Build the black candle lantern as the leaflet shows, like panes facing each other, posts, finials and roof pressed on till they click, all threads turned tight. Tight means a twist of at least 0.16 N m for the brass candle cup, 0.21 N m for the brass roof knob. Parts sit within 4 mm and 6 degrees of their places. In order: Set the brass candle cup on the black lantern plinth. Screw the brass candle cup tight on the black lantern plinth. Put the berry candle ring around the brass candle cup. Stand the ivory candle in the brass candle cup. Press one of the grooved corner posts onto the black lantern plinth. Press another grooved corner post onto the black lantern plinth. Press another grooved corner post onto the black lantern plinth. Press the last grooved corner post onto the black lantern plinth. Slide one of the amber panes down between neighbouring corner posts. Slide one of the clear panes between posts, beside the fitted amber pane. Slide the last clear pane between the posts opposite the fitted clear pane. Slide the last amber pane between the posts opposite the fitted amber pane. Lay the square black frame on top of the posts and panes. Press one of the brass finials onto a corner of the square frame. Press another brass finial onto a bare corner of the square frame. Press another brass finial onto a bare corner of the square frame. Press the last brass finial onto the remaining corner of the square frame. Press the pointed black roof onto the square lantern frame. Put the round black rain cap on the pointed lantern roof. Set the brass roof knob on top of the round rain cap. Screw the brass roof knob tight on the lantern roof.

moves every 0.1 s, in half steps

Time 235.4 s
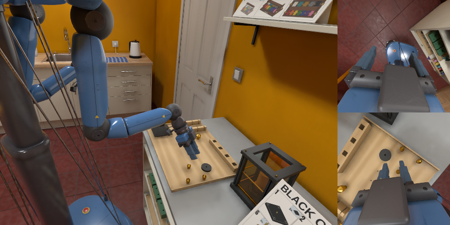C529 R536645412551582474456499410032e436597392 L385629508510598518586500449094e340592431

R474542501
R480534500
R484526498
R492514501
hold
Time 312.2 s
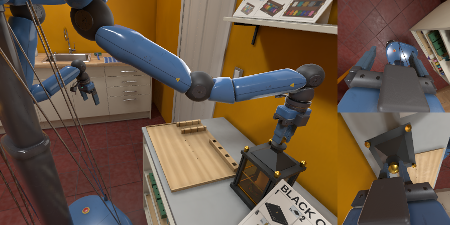C529 R602593381500600500404500472029e524549388 L385629508510598518586500449094e340592431

R500500500501608498500
R500500500500608500500
R500500500501608498500
R500500500501610498500
R500500500500608500500
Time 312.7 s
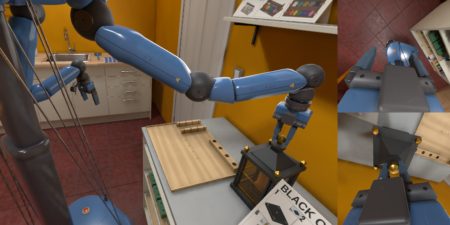C529 R602593381500600500427500569029e524549388 L385629508510598518586500449094e340592431

R500500500500608500500
R502500501500602500500
R502500501500562500500
R500500500500520500500
R500500500500504500500
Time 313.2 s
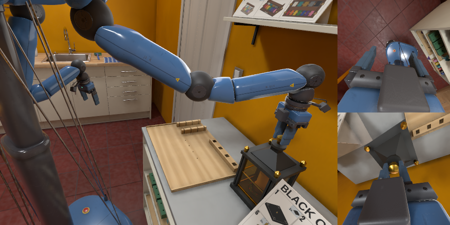C529 R602593381500600500488500599029e524549388 L385629508510598518586500449094e340592431

hold
hold
R500500500500500500510
R500500500500500500509
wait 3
R500500500
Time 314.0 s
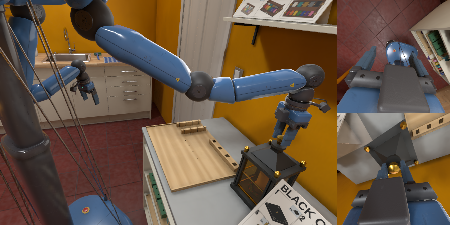C529 R602593381500600500488500599038e524549388 L385629508510598518586500449094e340592431

R500500500500492500500
R500500500500456500500
R500498500500418500500
R500498500500402500500
R500500500500398500500
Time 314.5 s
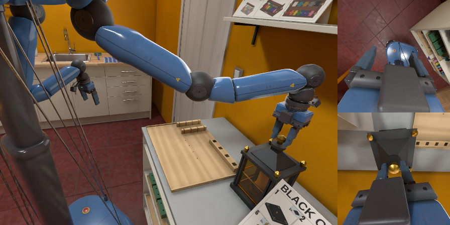C529 R602593381500600500449500586038e524549388 L385629508510598518586500449094e340592431

R500500500500398500500
R499500502500398500500
R499498502500398500500
R498498499500398500500
R498500499500398500500
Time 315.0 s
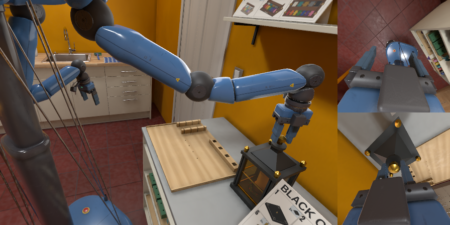C529 R602593381500600500400500495038e524549388 L385629508510598518586500449094e340592431

R500500500500398500500
R500500500500398500500
R500500500500398500500
R500500500500398500500
R500498500500398500500
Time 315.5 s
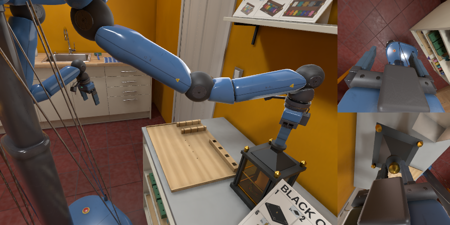C529 R602593381500600500448500414038e523549388 L385629508510598518586500449094e340592431

R498498499500400500500
R498500499500398500500
R500500500500398500500
R500500500500398500500
R500498500498398499500
